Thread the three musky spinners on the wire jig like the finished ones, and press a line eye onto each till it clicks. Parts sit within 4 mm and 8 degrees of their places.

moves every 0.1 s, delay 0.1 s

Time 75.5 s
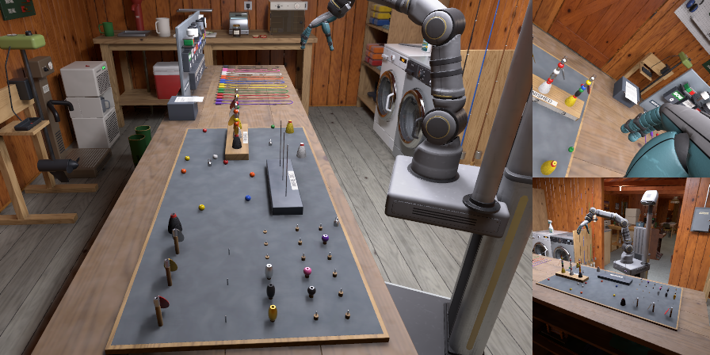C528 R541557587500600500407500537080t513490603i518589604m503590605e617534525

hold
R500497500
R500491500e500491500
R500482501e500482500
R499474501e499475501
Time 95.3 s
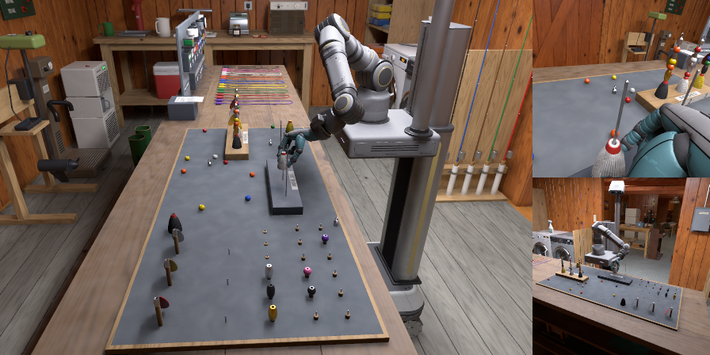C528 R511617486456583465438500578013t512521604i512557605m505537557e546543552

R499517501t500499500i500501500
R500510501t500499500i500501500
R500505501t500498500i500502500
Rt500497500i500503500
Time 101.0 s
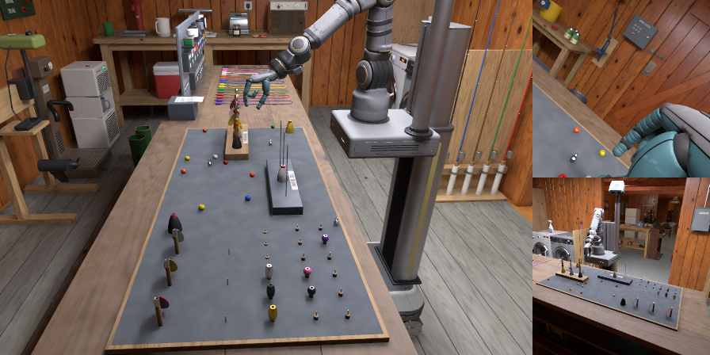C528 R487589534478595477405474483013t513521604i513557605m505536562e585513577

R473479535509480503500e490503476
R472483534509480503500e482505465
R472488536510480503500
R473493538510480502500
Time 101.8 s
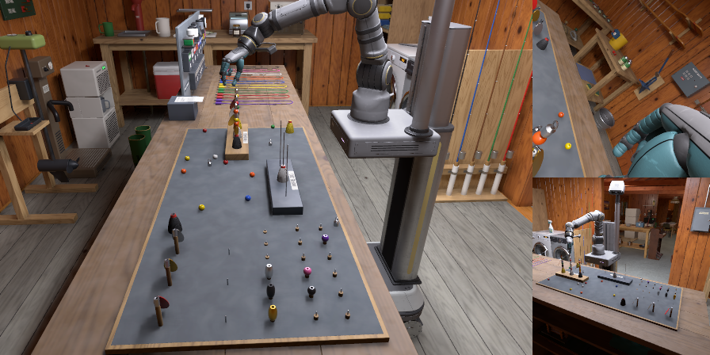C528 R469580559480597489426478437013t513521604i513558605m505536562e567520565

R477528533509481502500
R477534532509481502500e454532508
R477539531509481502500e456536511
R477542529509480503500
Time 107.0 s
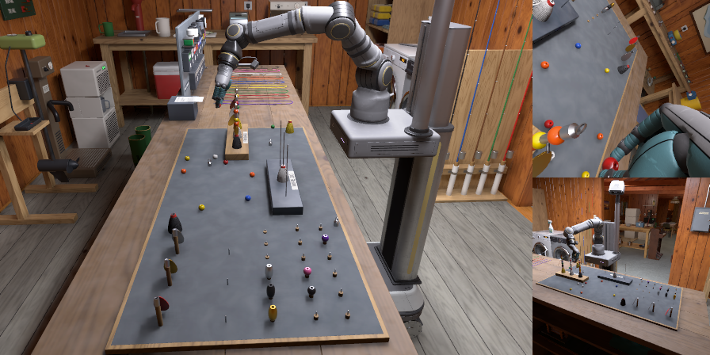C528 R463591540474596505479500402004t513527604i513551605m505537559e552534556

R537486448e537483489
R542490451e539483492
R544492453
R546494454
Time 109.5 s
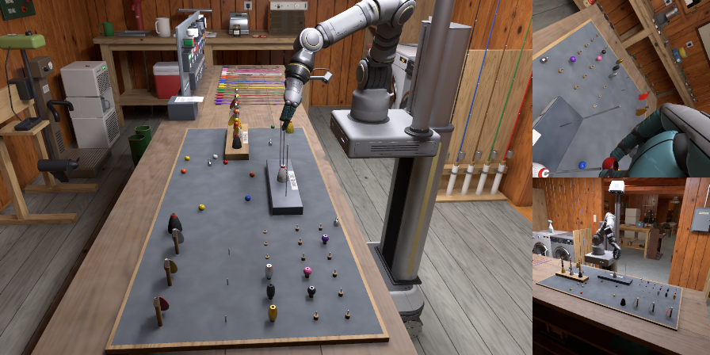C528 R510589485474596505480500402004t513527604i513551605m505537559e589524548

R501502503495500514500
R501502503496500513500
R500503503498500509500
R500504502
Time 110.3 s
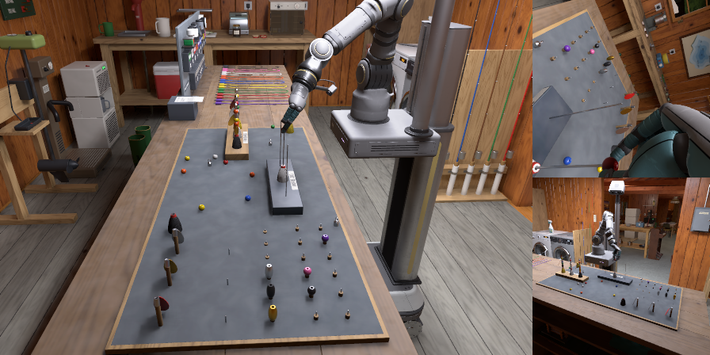C528 R510592485458591500481491402004t513527604i513551605m505537559e591520555

hold
hold
R499505501
R499511502
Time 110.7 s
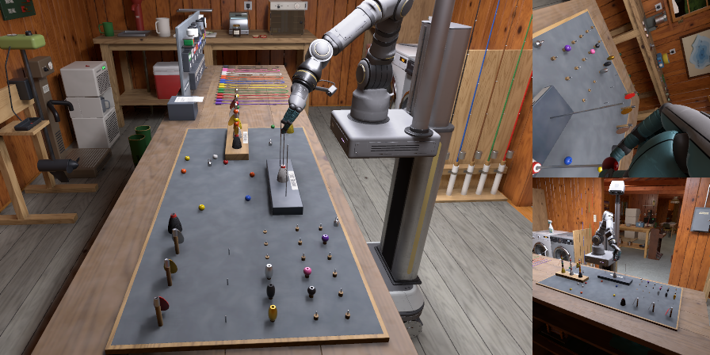C528 R510592485458591500480491402004t513527604i513551605m505537559e590520555

R499519502e494503495
R499525502e492504493
R499532501e489506491
R499535501e489508488
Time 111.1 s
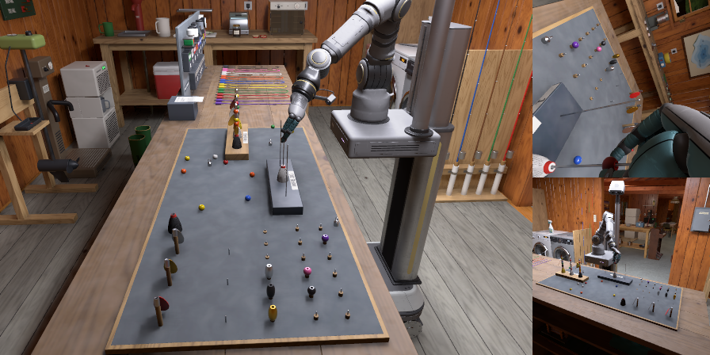C528 R510599485458591500480491402004t513527604i513551605m505537559e588521553

R498535503
R498530502t500502500i500498500
R498523502t500501500i500499500
R497516502t500499500i500501500m500501500
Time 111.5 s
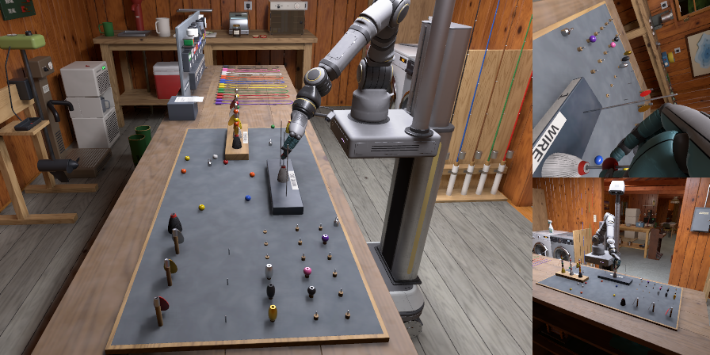C528 R511610485457590500481491402004t513527604i513551605m505537558e586524548

R497510502t500499500m500501500
R497506502t500498500i500502500m500500501
Rt500497500i500503500m500499501
Rt500496500i500505500
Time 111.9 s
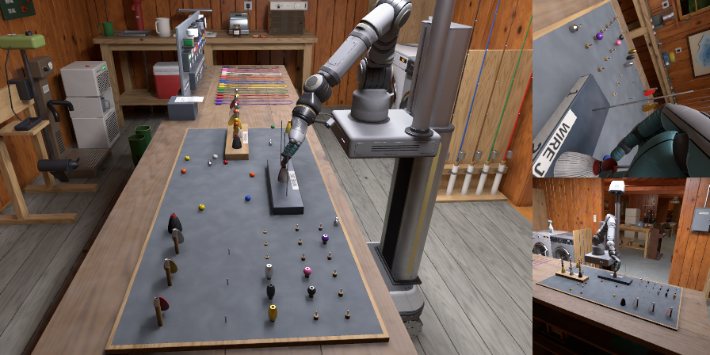C528 R511615485457590500481491402007t512525605i513553605m506538557e586526545

hold
hold
hold
Rm500500502
hold
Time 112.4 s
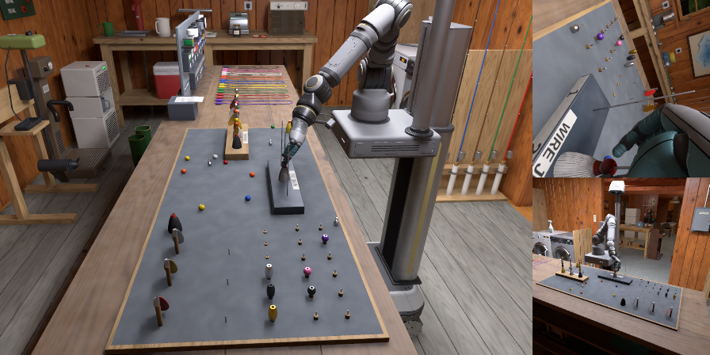C528 R511615485457590500481491402012t512522605i513557605m506537557e586527545

Rm499500503
hold
hold
hold
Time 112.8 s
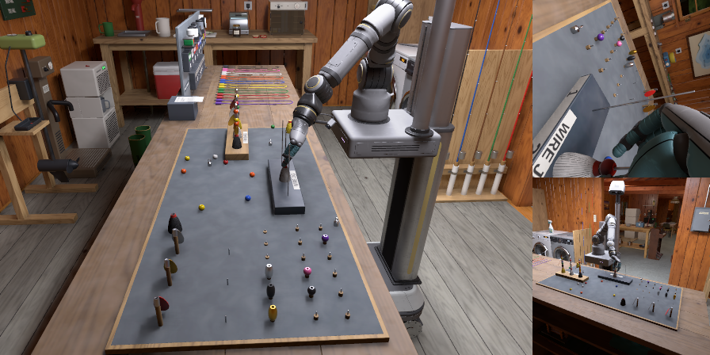C528 R511615485457590500481491402012t512522605i513557605m505537557e586527545

Rm500500504
hold
hold
hold
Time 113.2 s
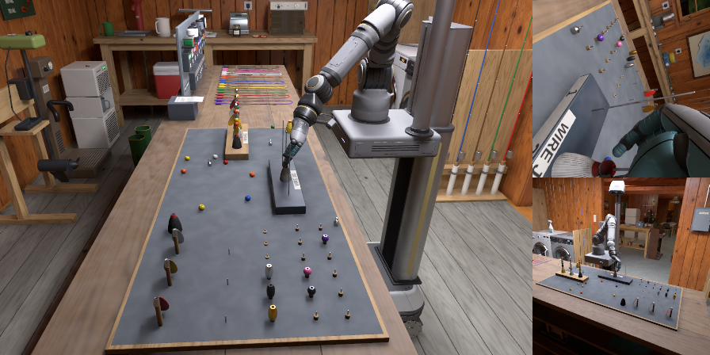C528 R512615485457590500481491402012t512522605i513557605m506536557e587527544

Rm499501504
hold
hold
hold
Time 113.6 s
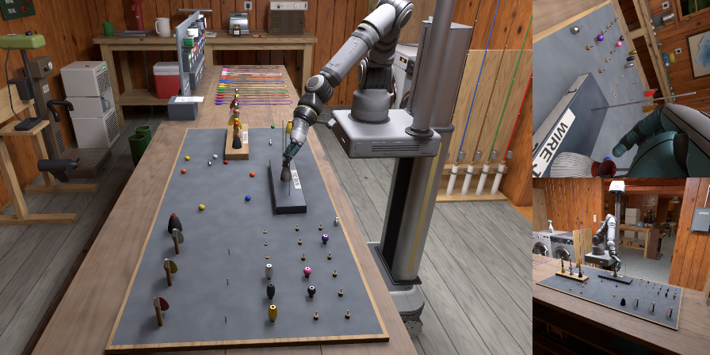C528 R512615485457590500481491402012t512522605i513557605m505536557e587527545

hold
hold
hold
hold
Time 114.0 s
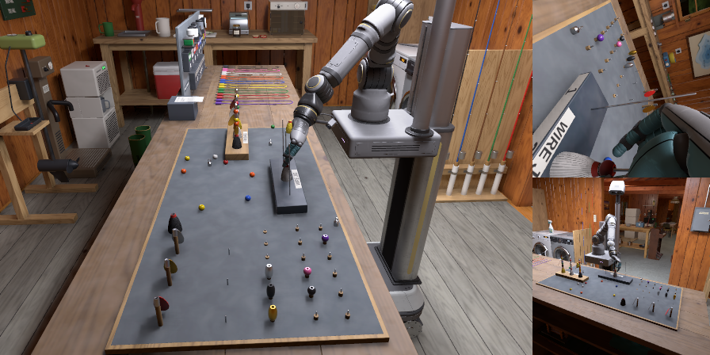C528 R512615485457590500481491402013t512521605i513557605m505537558e587527545

Rt501502499m500500502
hold
hold
Rm500498501
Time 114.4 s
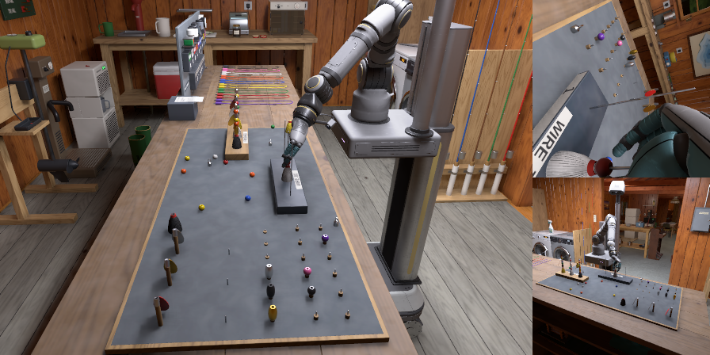C528 R511615485457590501481491402015t512521604i513557605m505539559e586527544

Rm500497501
Rt501502500e493497504
Rm499496501e486494509
Rm499497502e482493513
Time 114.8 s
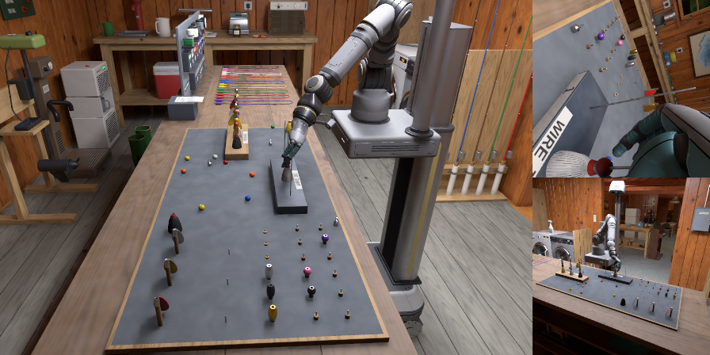C528 R511615485457590501481492402014t512521604i513557605m505539559e586526545

Re482494514
Rm500497501e484495512
Rt501503500
hold
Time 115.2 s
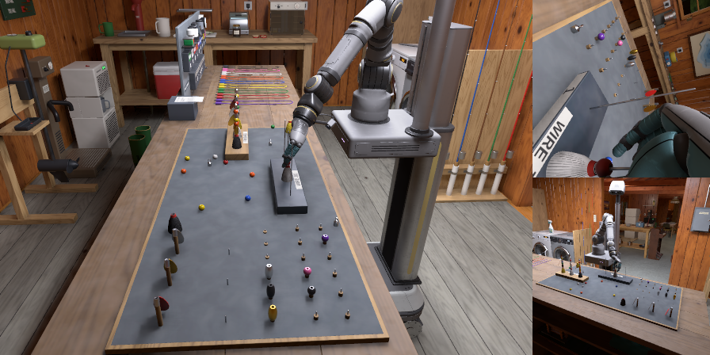C528 R511615484457590501481492402014t512521604i513557605m505538559e580524549

Rm500496500
hold
Rt502503499
Rt502504499m500496500
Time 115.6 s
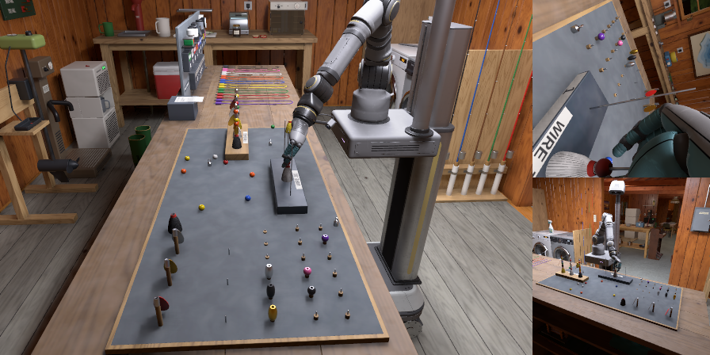C528 R511615484457590501481492402014t512521605i513557605m505538559e579524550

Rm500496499
Rm500495499
R497499505
R501499504
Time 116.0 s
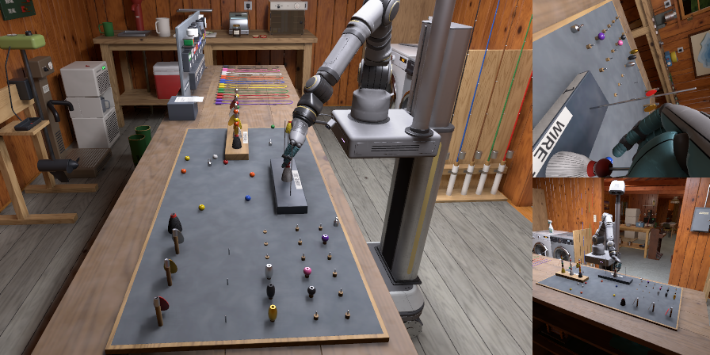C528 R511615484457590501481492402014t512521604i513557605m505538559e579524550

R505498504t502505499
R509498503
R512497501
R514495498m500498499
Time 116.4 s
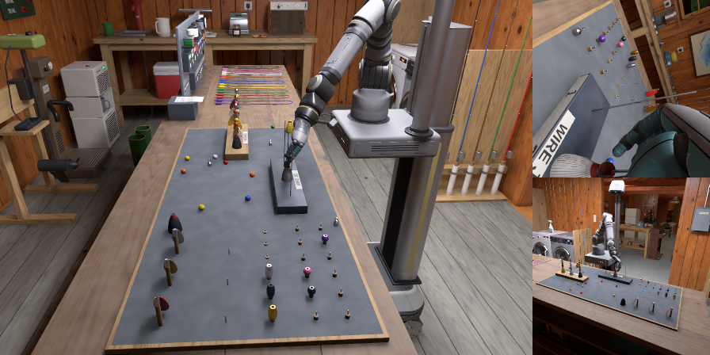C528 R513615485457590501480492402011t513522604i513557605m505534559e581523550

R516494496t500499501m500502501e515498501
R516494497t499497501m500503502
R515494497t499496501m500503502
R512494498m500501501
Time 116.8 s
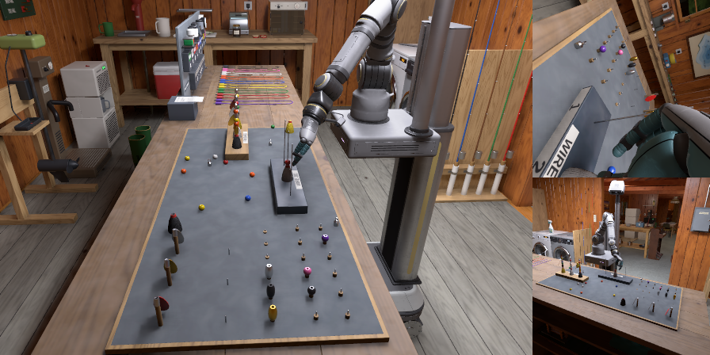C528 R518614484458591500480491402008t514524604i513557605m505534559e586522551

R508495499m500500502
Rm500500502
R501499500
Rm500501501
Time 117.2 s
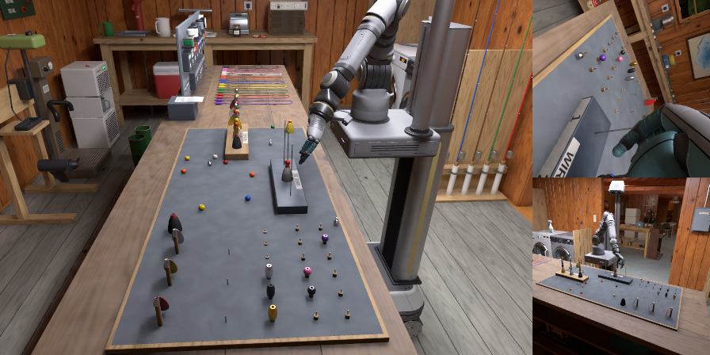C528 R522612483457591500480491402012t513521605i513557605m505535561e588521552

hold
hold
R501498503498500498500t500496500i500504500
R502497506497500496500t500492500i500508500
R504495509495500492500
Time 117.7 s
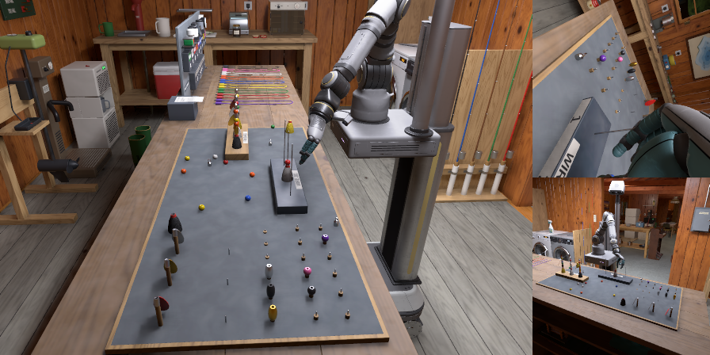C528 R523612483458591500480491402014t513521605i513558605m505536562e588521552

R506494513493500490500
R507491515491500487500
R509491517489500485500
R509491517490500484500
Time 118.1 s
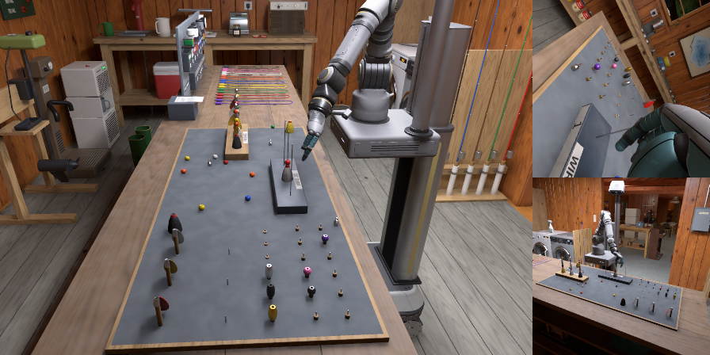C528 R525610486469595492479485403024t513514605i513565605m505536562e584518559

R508492517491500486500
R505493518494500490500
R502494522496500493500
R497494531497501495500
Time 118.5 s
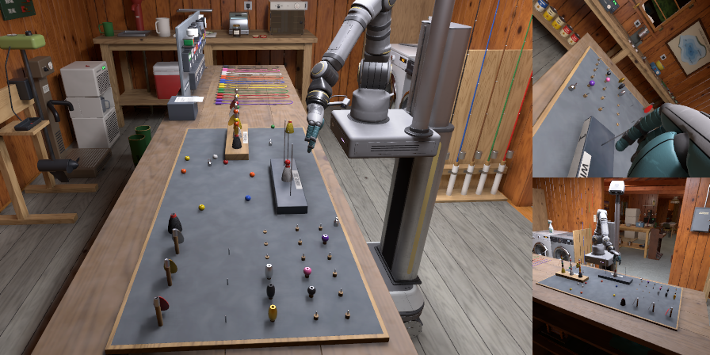C528 R529607492485597481476478406025t513513605i513565605m505536562e582516567

R491494542498502496500
R486494552498504494500
R482494558498506492500
R480495560498508490500
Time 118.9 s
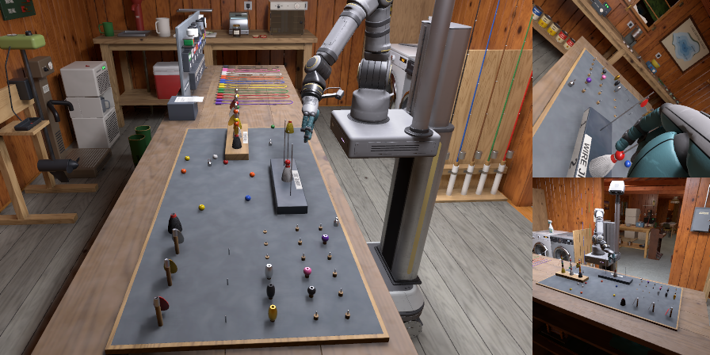C528 R527605505490597478472476407025t513513605i513565605m505536562e583514576

R479497560498509488500
R480501561498510487500
R482504562497511486500
R486507563497512485500
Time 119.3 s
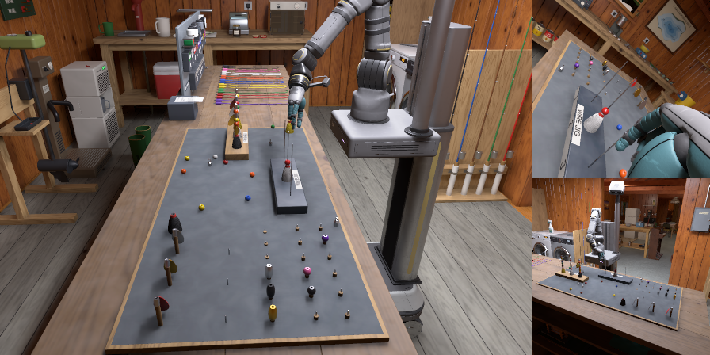C528 R520603527501597475459478412025t513513605i513565605m505536562e583513582

R490509563497512484500
R493512562497512484500
R494514562497512484500e470509481
R495515562497512485500e461513479
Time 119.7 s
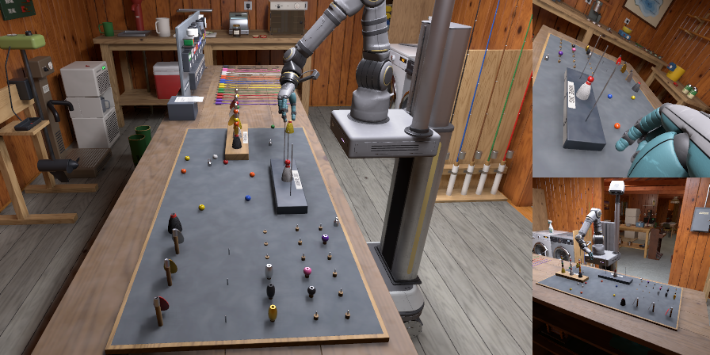C528 R517606550516594469442483420025t513513605i513565605m505536562e578514580

R497517562497511486500
R499519561497511486500
R500521560497510487500
R501521556498509489500
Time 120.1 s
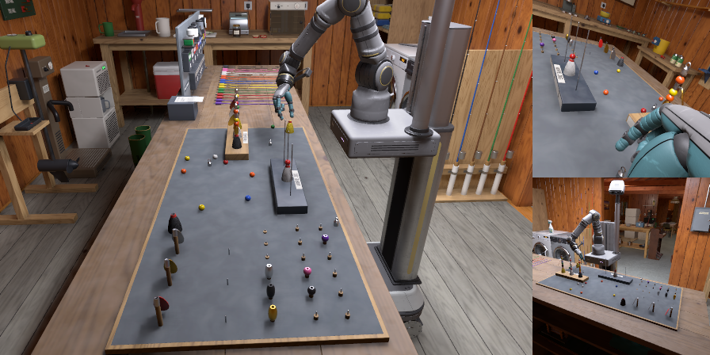C528 R516612572528588462429492430025t513513605i513565605m505536562e562520574

R501521551498507491500e458529514
R502519543499504494500e466527515
R502517535499502497500
R502514524500501499500
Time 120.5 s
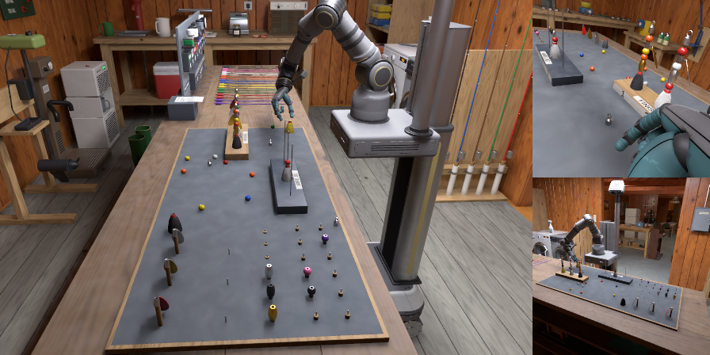C528 R517620591534583456422499437025t513513605i513565605m505536562e547530579

R501511516
hold
R500502503
hold
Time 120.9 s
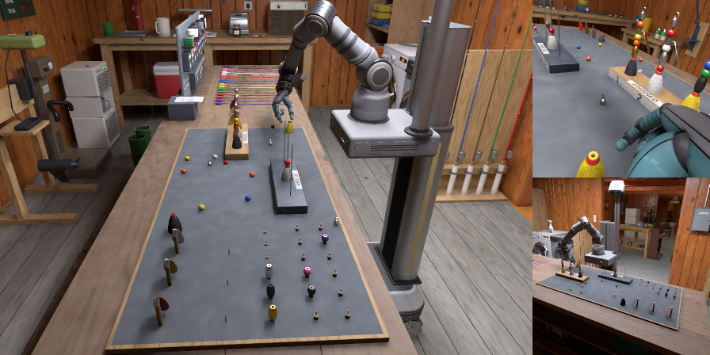C528 R517624598535583456421500438025t513513605i513565605m505536562e542535583

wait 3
R499500500
hold
hold
R500500500
hold
hold
R503506497
R505511493
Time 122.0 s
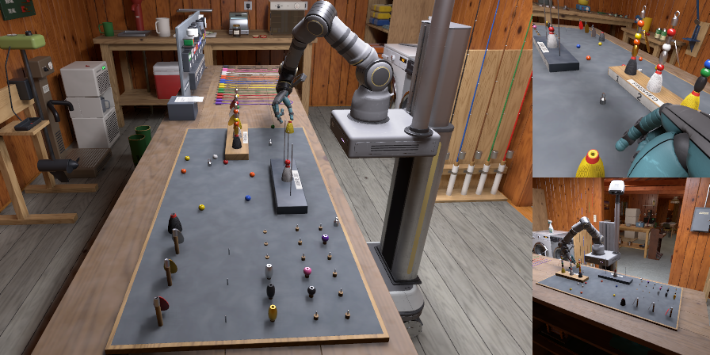C528 R517624598535583456422500438025t513513605i513565605m505536562e542535583

R507514492
R506513492
R505511494
R503508495t500504500i500497500
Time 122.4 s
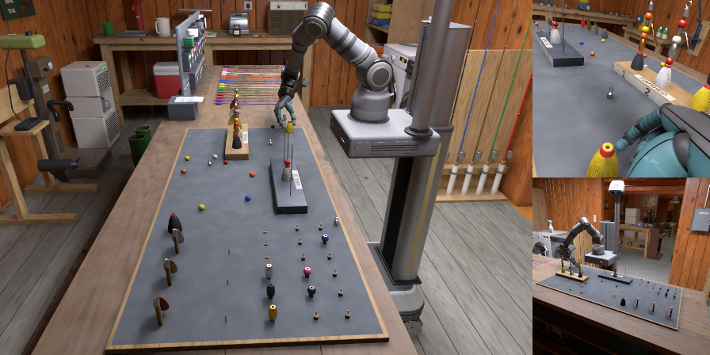C528 R520629595535583456422500438025t513513605i513565605m505536562e541536583

R502506497t500506500i500495500
Ri500495500
R501502500t500505500i500495500
Rt500505500i500495500
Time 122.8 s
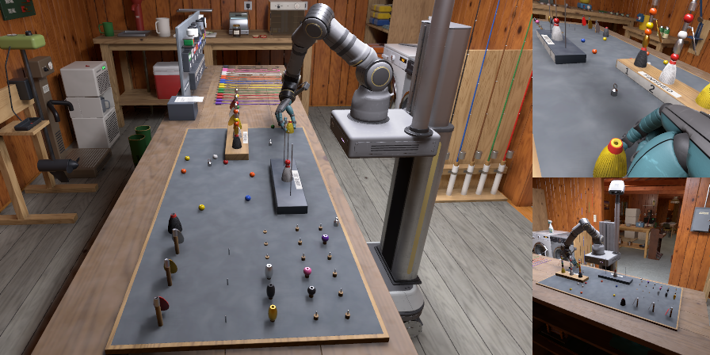C528 R520631594535583456422500438017t513518605i513561606m505536562e540537582

R500500500t499504500i499495500
Rt499505500i499494500
Rt499503499i500496499
R500499500t500504499i501496499m500500498
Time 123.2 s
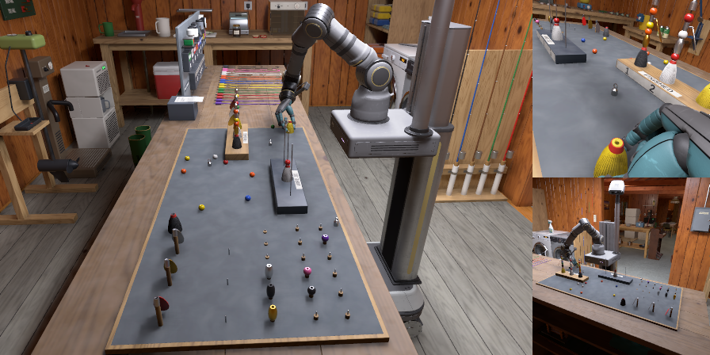C528 R521631594535583456422500438013t513521605i512558606m505536562e540537582

R500495500
R500489500m500500497e505495495
R499483496
R499478489
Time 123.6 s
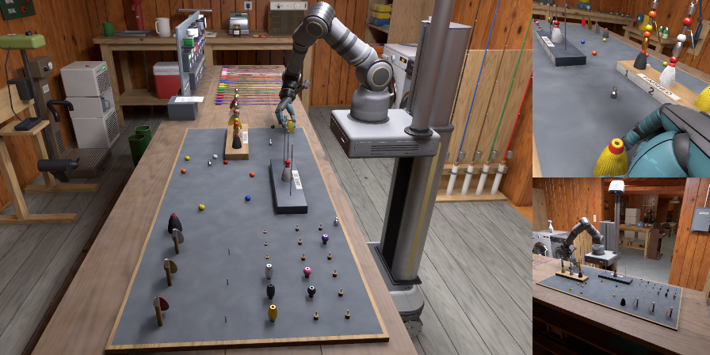C528 R521629594535583456421500438013t513521605i513557606m505536560e541536582

R497473479500499500500m500500498
R496470469500498500500
R495467460500496500500
R495466454499495500500
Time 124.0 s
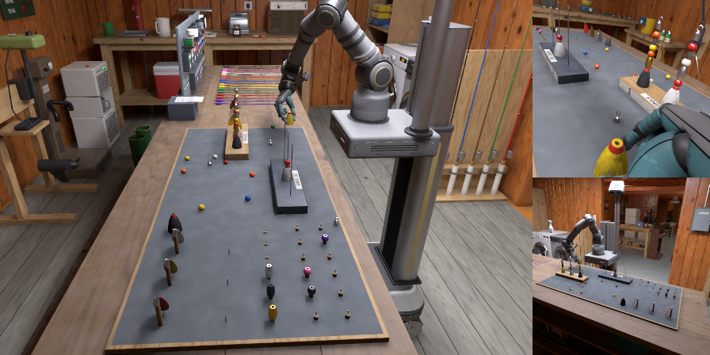C528 R520619585535583457422500437013t513521605i513557606m506536558e549529577

R494466450499494500500e542476490
R494467447499493500500
R493468446500492500500
R493469445500492500500
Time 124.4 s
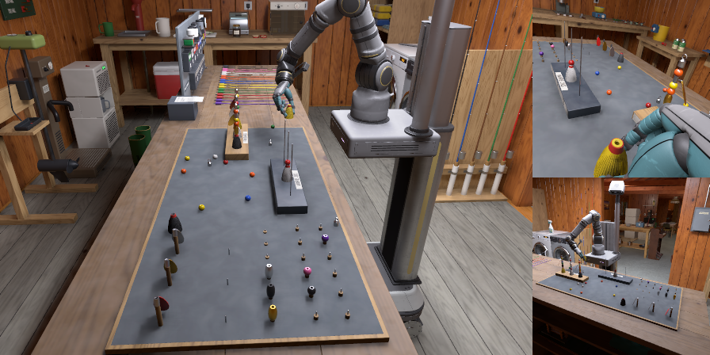C528 R518607567539583460428500431013t513521605i513557606m506536557e564519574

R493471445499492500500
R493472444499491500500
R493474443499491500500
R493476442499491500500
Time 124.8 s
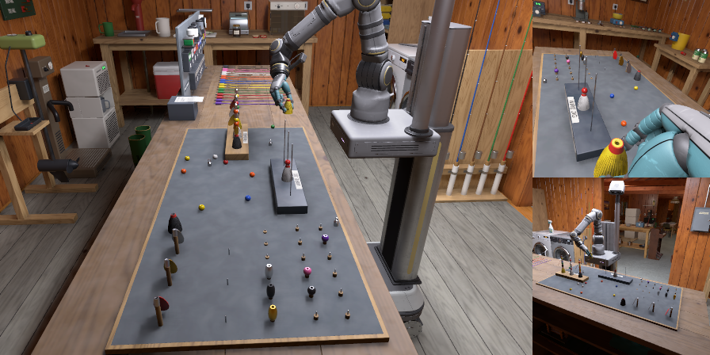C528 R515596547543583465436500423013t513521605i513557606m506536557e573516575

R493478442499492500500e500504482
R493480442499493500500
R494484445500494500500
R494488449499495500500
